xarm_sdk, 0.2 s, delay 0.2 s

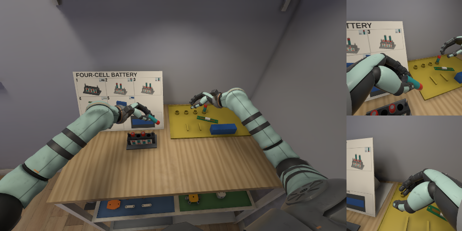R 539 -364 172, 32 71 -63, 89 -45 -6, 22, tips 12 22 105, 18 57 105, 3 57 106. L 533 -148 183, -25 -69 -68, -94 34 -1, 12, tips 12 -28 104, 18 -52 106, 3 -52 105. Base. Head -26 40. Camera 108 -39 609, 64 -33 -69, -44 -90 3
right.set_servo_cartesian([539.2, -363.8, 172.0, -174.8, -50.9, 59.3])
right.set_gripper_position(236)
right.move_thumb(12.4, 22.0, 104.5)
right.move_index(17.6, 57.0, 105.3)
right.move_middle(3.5, 57.0, 105.6)
left.set_servo_cartesian([532.6, -148.4, 183.5, -179.4, -47.0, -110.4])
left.set_gripper_position(124)
left.move_thumb(12.5, -27.6, 104.2)
left.move_index(17.7, -52.4, 105.6)
left.move_middle(3.0, -51.5, 104.7)
base.move(0.0, 0.0, 0.0)
head.move(-25.9, 40.1)

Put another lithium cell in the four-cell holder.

right.set_servo_cartesian([560.9, -413.2, 158.9, -176.1, -33.6, 58.0])
right.set_gripper_position(239)
right.move_thumb(12.5, 22.2, 104.6)
right.move_index(17.6, 56.3, 105.3)
right.move_middle(3.5, 57.1, 105.6)
left.set_servo_cartesian([535.7, -146.0, 177.8, -179.8, -29.1, -110.6])
left.set_gripper_position(0)
left.move_thumb(13.6, -37.3, 101.5)
left.move_index(17.0, -45.4, 103.3)
left.move_middle(3.2, -48.7, 103.8)
base.move(0.0, 0.1, 0.0)
head.move(-25.8, 40.1)
